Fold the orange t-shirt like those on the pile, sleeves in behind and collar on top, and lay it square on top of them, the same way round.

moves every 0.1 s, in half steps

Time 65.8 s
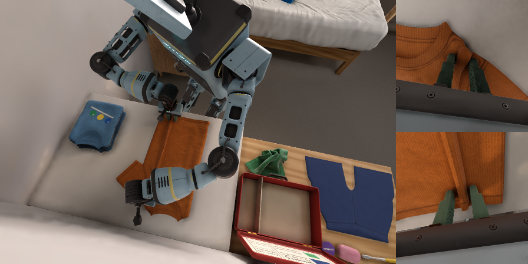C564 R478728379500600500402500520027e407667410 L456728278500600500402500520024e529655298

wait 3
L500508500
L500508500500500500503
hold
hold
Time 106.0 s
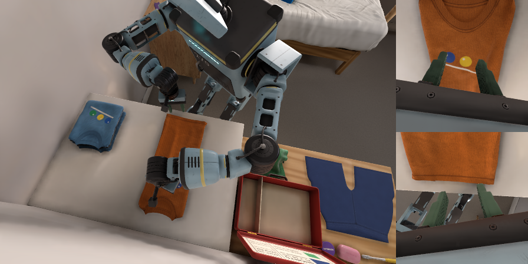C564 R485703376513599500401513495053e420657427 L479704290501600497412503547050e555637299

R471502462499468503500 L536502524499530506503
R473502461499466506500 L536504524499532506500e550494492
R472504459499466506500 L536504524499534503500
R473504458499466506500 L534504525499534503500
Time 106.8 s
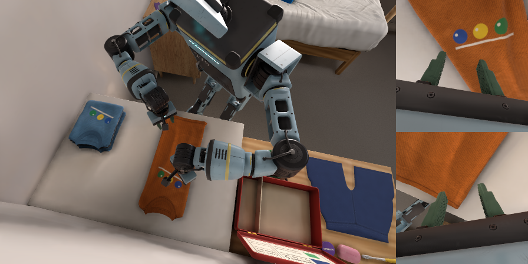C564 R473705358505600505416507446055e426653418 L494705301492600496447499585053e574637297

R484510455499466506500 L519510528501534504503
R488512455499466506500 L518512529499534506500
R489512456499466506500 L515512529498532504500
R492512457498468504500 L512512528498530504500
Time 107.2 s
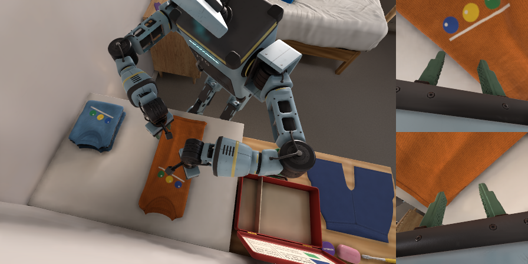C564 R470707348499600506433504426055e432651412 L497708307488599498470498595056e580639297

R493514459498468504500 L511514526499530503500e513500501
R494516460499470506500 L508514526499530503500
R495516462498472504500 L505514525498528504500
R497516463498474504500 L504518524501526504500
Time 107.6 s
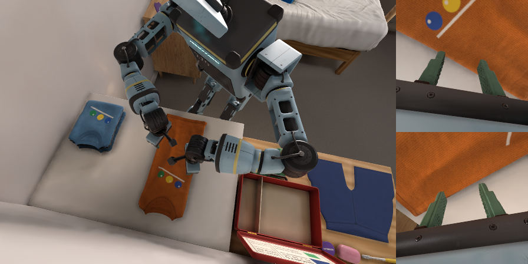C564 R469710339495600505452502413055e438651406 L499711313485599500492499600056e582639297

R498516465498474504503 L505516521499524503503
R500518468499476503500 L505516521499522503500
R499518471499478503500 L502516520499520503500
R498518472499480503500 L503516518499520503500
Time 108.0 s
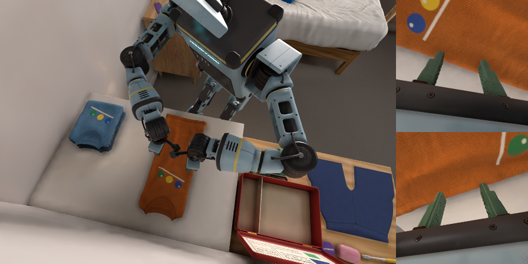C564 R468714332492600504469501405058e445652402 L500714318483598502510499600059e583641297

R498516477499484503500 L501516516499518503500
R500516483499488503500 L501518512499512503500
R501516487499490503500 L501516509498508501500
R500516493 L501514504
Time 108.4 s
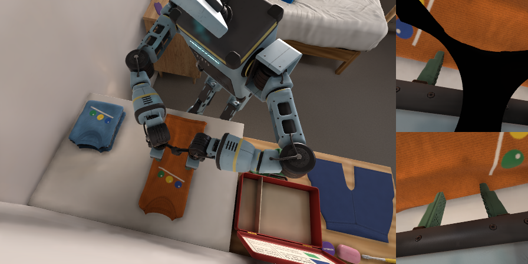C564 R468718328490599503479501402058e450654399 L501718320481598503520500598059e583643297

R501514497 L501514502500502500500
R500514500 L500514500
R500512500 L499512498
R500508500
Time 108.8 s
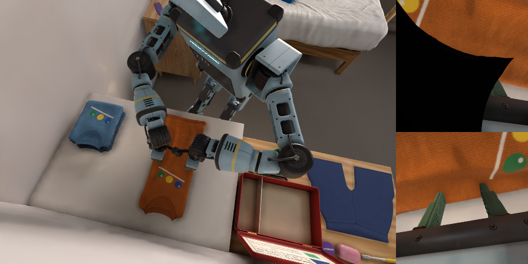C564 R468721328490599503479501402058e451655399 L501721321481598504521500598059e582645297

hold
R500500500
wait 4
R498498501
hold
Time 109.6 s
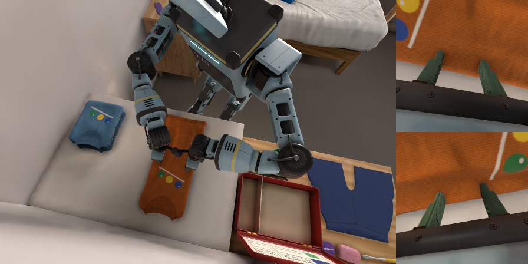C564 R468721328490599503479500402058e451655399 L500721321481598504521500598059e582645297

hold
hold
R500510500 L503508501
R502518499 L504516499e497498499
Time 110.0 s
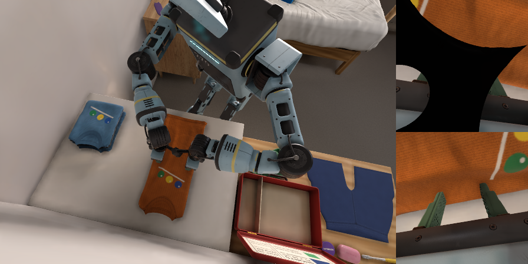C564 R468722328490599503479501402058e451656399 L501722321481598504521500598059e582645297

R502520499497500499500 L504520499e497502499
R502516499 L503516501
R500510500 L501510502
Re502492496
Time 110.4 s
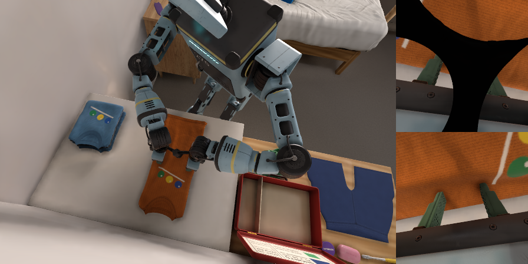C564 R468725328490599501479499402058e451658400 L501725321481598504521500598059e582646297

L500500500502500499500
hold
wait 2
L500502500
R500504500 L500504500
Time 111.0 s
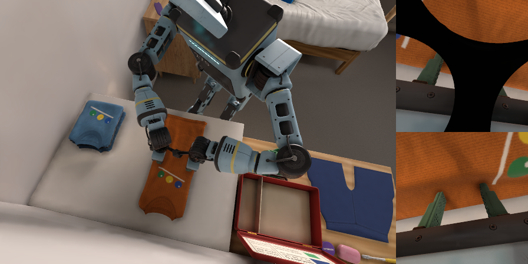C564 R468725328490599501479499402058e451657399 L501725321482598504521499598059e582646297

R500506500 L498506501
R500508500 L498506501
R499508498 L499506498
R500508500 L499508498
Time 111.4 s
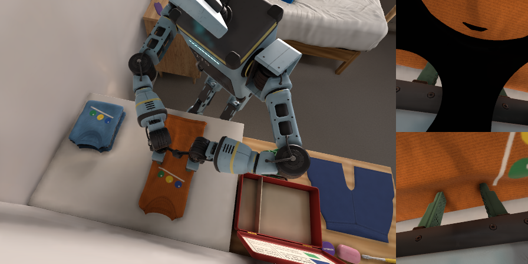C564 R468727327490599501479499402058e451658399 L501726321482598504521499598059e581646297

R498506501 L498508501
R498508501
R500508500502500499494 L500506500500500500493
hold
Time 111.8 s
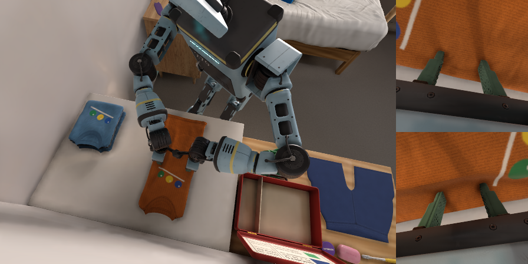C564 R468727328490600502479500402053e451658399 L501726321482598504521500598052e581646297

R497508499
R497508499500500500497
L499508498
R498506501
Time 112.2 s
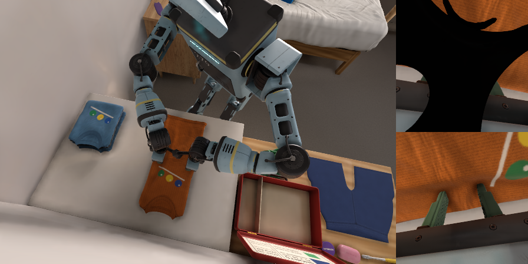C564 R468727328491600502479500402050e451658399 L501726321482598504521500598052e581646297

R500506500501500502495 L500506500500500500492
hold
R500508500500500500497
hold
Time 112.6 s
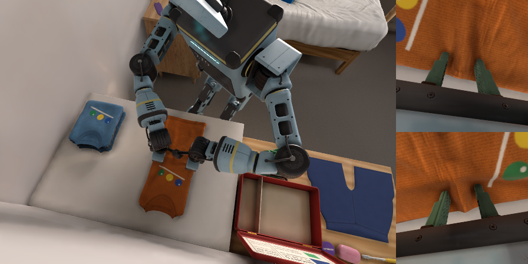C564 R468727328490599502479500402043e452658399 L501726321481598504521500598044e581646297

hold
R500506500
R500506500500500500495 L501508497500500500493
hold
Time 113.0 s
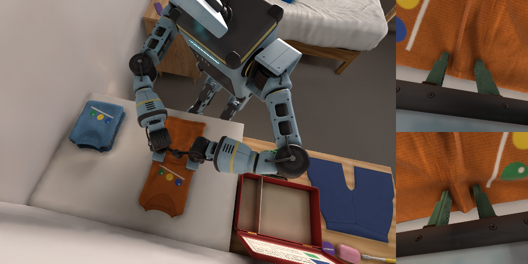C564 R468727328490599502480499402038e451658399 L501726321481598504521500598038e581646297

R497508499500500500497 L502506499
L502506499502500499497
hold
L500508500
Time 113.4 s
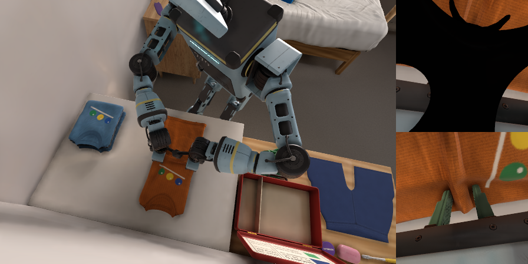C564 R468727328490600501480499402035e451658399 L501726321481598505521499598035e581646297

R498506501501500502495 L500508500500500500495
R498508501
R500508500500502500497 L502508499500500500497
hold
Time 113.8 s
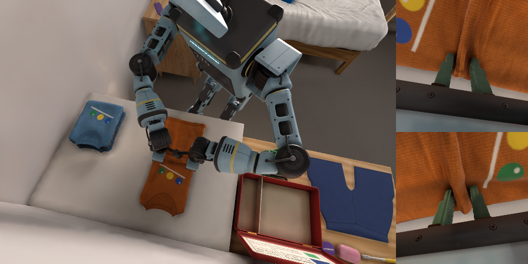C564 R468727328490599501479499402028e451658399 L501726321481598504521500598028e581646297

R500508500500500500494 L502506499499500498494
hold
L502508499
hold
R499508498500500500492 L502508499502498499492
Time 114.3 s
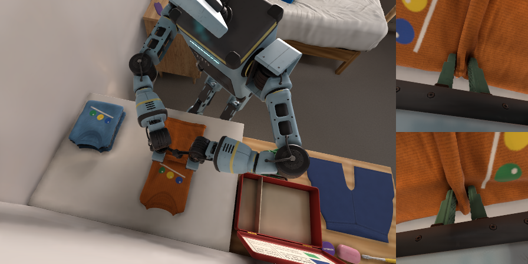C564 R468727328490599501479499402022e451658399 L501726321481598504521500598022e581646297

hold
hold
hold
R498508501502500499493 L502508499500500500493
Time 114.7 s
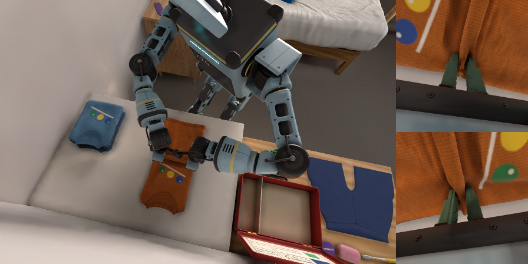C564 R468727328490599501480499402009e451658399 L501726321481598504520500598009e581646297

R498506501502500499493 L502508499500500500493
hold
R500508500
hold
L501506497
hold
L501508497
hold
hold
hold
hold
hold
hold
hold
hold
hold
hold
L501506497
hold
hold
L501508497
hold
hold
hold
hold
hold
hold
hold
L502506499
hold
L501508497
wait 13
L501506497
hold
L501508497
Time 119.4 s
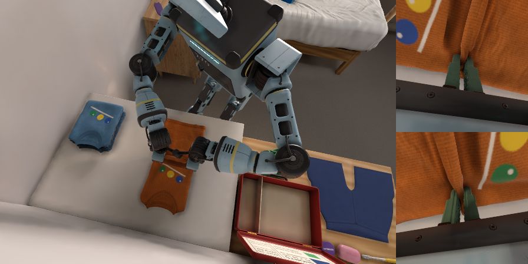C564 R468727328490600502480500402008e451658399 L501726321481598504520500598008e581647297

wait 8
R499502498498500501500 L501500497497502499500
R499496498 L499492496494502499500
R498488497497502502500 L499486496494500499500
R499482496494502502500 L499482496494500502500
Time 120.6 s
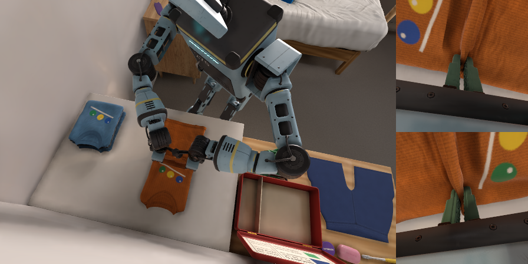C564 R468726327489599500479498402008e450657400 L501725320481598502521502598008e581646297

R499478496494500502500 L499480496494500502500
R498476494492500503500 L498478494494500502500
R499476491491500501500 L497476492491500501500
R499476491491500501500 L499474491491500501500
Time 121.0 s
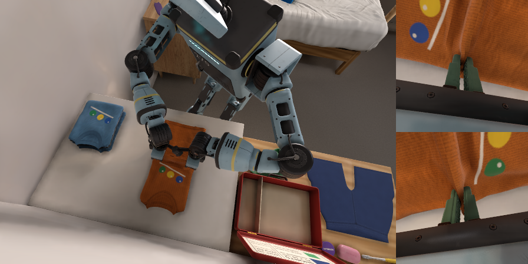C564 R468721326488599494479492403008e448655401 L500720319480598496521508597008e582644297

R498472490490500502500 L498474490490500502500
R498472487490500502500 L498472487488500501500
R497472485490500502500 L497470485487500502500
R496470483487500502500 L496470483487500502500
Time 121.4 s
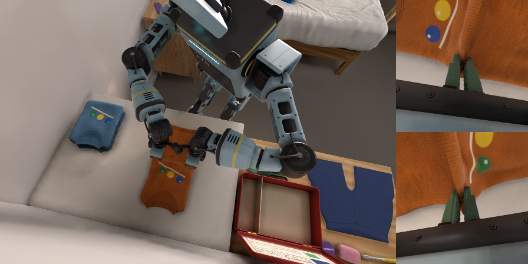C564 R467715323486598486479484404008e445652401 L500713316478597487521517596008e583641297

R496468481485500503500 L496470481487500502500
R495468479485500503500 L495468479485500503500e504482499
R497468478485500503500 L495468479485500503500e500480500
R496466476485500503500 L495468479485500503500
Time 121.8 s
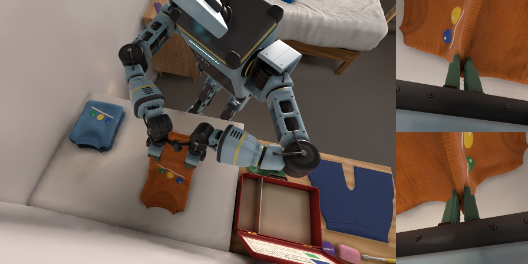C564 R466707318484596475480472406008e443649402 L499706312476594477520528594008e583638297

R494466477485500503500e494478502 L494466477485500503500
R493466476483500504500 L495466475485500503500
R495466475483500504500 L493466473483500504500
R495468472485500503500 L496468473484500501500
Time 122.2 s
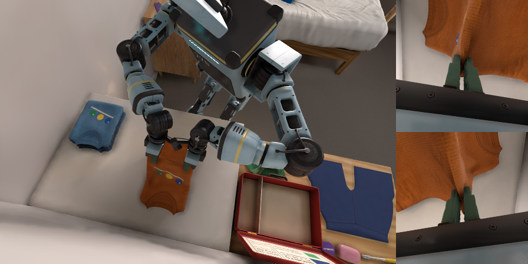C564 R465700313481591464481461410008e442645403 L497699306474590466519539590007e584635297

R494468470485500503500 L495466472485500503500
R494468470483500504500 L494468470485500503500
R495466472483500504500 L494468470483500504500
R495466472485500503500 L492466471483500504500
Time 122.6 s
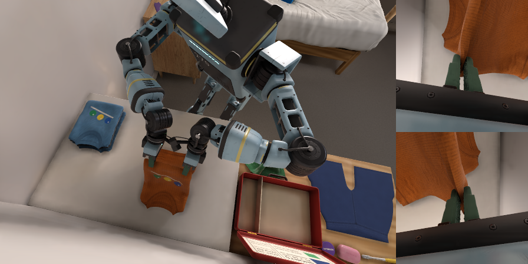C564 R464692306479586454482450415008e443642402 L496692300471585456518550585007e584633298

R493466473485500503500 L493464473485500503500
R493466473485500503500 L493466473485500503500
R493464473483500504500 L495466472484500501500
R495464472483500504500 L495464472482502503500e499484503
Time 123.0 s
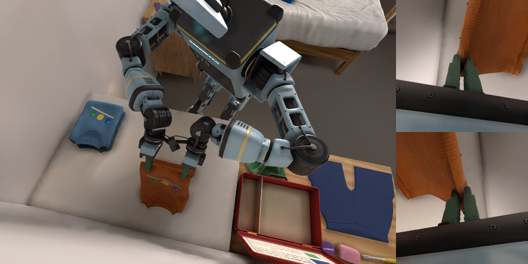C564 R462685300477580444484440422008e443640402 L495684294470579446517560578007e584631298

R495466472483500504500 L493464473483502504500
R493466473483500504500 L492466474486500505500
R492466479488502504500 L492468479488500504500
R494466485490502502500 L494466485490502502500
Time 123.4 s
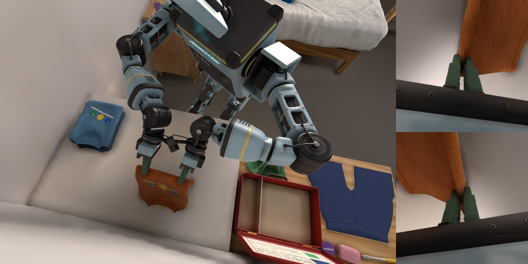C564 R461677295474572436485432429008e444638401 L493676288467571438516569571007e585629298

R494468492 L496468491494502502500
R493470497497500502500e498480501 L495470496497500502500
R491472501499502503500e498478504 L491472501499500503500
R491474504e498484501 L489472505
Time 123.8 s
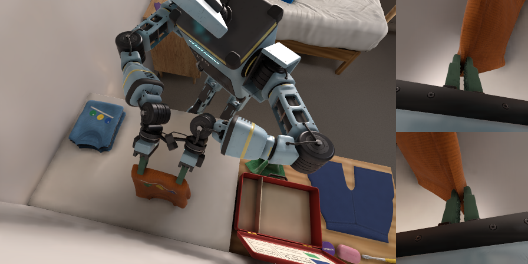C564 R459670294472570434486429431008e444634401 L492670287465569437515571569007e585627298

R488474508e492486506 L487474506499502503500
R487476509e488488508 L487478509
R487478509501502502500e491488508 L485478510500502500500
R485480510e491486508 L485478510
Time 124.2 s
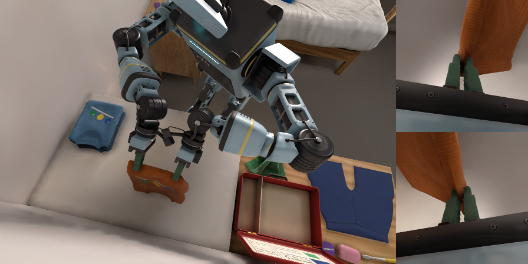C564 R457665296471570435485429431008e443631403 L489664289464569437515571569007e583624299

R486482512 L488482511501502502500
R488482511498500501500 L488484511
R491486511 L489486512
R490488510501502502500 L490486510
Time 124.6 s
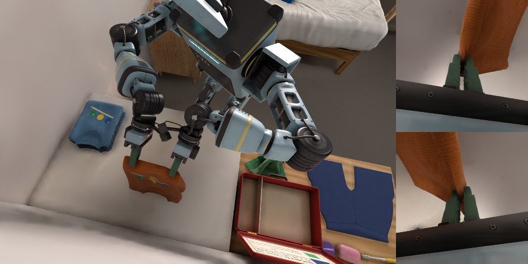C564 R454661298471570435486429431008e440629405 L486660291463569438515570569007e580622299

R495494506 L493492507
R498498501
hold
hold
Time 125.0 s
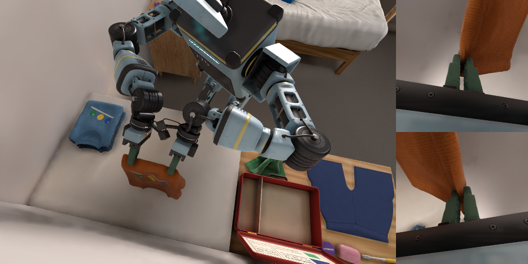C564 R453661299470570435485430430008e440629405 L485659292463569438515570569007e579622299

hold
hold
hold
hold
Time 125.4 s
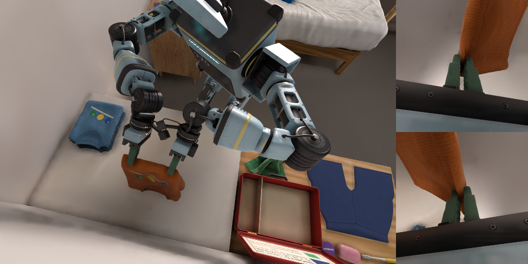C564 R453660299470570435485430430008e440629405 L485659292463569438515570569007e579622299

hold
hold
hold
hold
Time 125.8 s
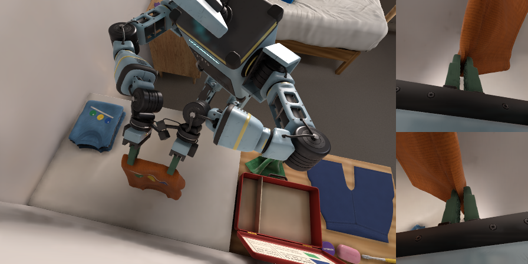C564 R453661299470570435485430430008e440629405 L485659292463569438515570569007e579622299

hold
hold
hold
hold
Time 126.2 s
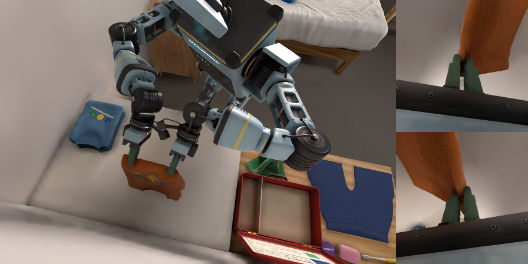C564 R453661299470570435485430430008e440629405 L485659292463569438515570569007e579622299

hold
hold
hold
R497498502497500499500 L498500501499500503500
R492496506 L494498502
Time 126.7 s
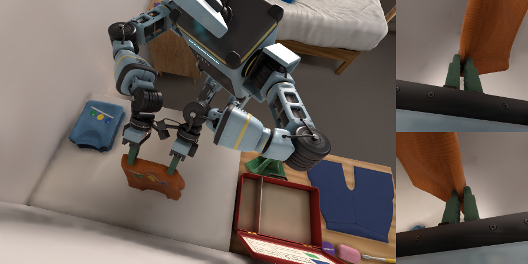C564 R453660299470570435485429431008e439629406 L485659292462569438515571569007e579622299

R487494506 L489494505499502503500
R483492507 L486492507
R480490509501500502500 L480492509e484486501
R479488512 L476490512
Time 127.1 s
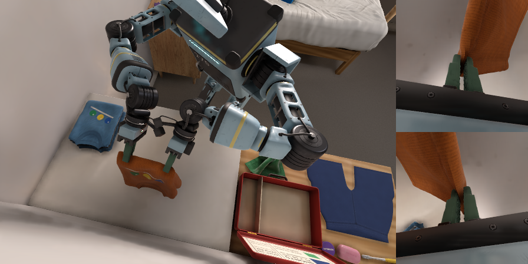C564 R449659301470570435486429431008e437628408 L481658294461568438515571569007e576620299

R473486514 L473486514501502502500
R469486514500502500500 L471486515
R467486516501502502500 L467486516501502502500
R464486518501502502500 L463486516501502502500
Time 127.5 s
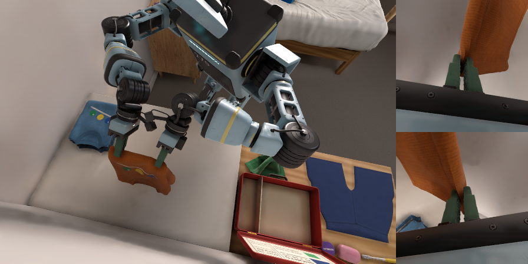C564 R442655304468570436485430431008e433627411 L475655298459568440515570570007e570618300

R459488521501502502500 L458488520501502502500
R454490522501502502500 L456488521502502503500
R453492523501502502500e477492526 L454490522501502504500
R453494523501502502500e476492529 L453492523499504503500
